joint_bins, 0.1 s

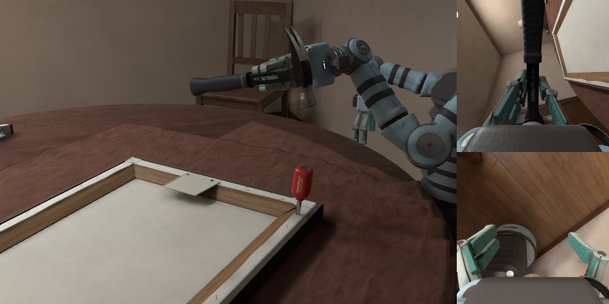R joints 31 0 72 0 -103 0, 455 -210 676, 0 0 -100, 0 -100 0, 120. L joints 23 29 117 -46 -87 -61, 439 527 1038, 40 92 -4, -25 7 -96, 22. Torso joints 249. Camera -2 1397 1283, 48 -79 -38, -86 -52 -1

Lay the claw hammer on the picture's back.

128 128 128 128 128 128 255 129 128 128 128 128 127 1 128
